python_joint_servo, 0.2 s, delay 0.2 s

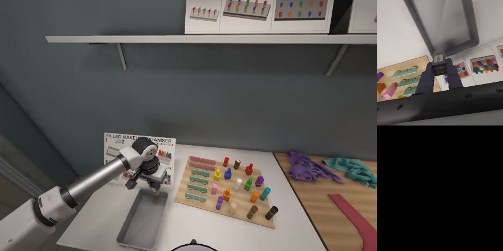R joints -98 93 87 133 86 91 157, 540 185 187, 0 0 -100, 21 98 0, 22. Torso joints 684. Base. Camera 257 9 713, 82 8 -57, 10 -99 0
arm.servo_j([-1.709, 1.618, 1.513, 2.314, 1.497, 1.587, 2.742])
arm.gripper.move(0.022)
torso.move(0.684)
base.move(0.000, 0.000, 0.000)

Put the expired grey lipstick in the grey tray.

arm.servo_j([-1.730, 1.581, 1.607, 2.310, 1.592, 1.546, 2.765])
arm.gripper.move(0.000)
